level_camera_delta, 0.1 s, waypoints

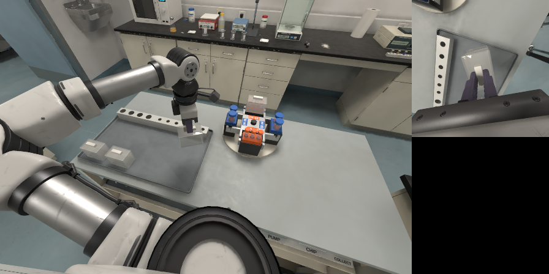R -59 407 385, -1 100 0, 22 0 -98, 13. Base. Head 6 50. Camera 609, 0 77 64, 100 0 0

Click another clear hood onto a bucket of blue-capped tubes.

R550490520500482499487 B500500500 E499499
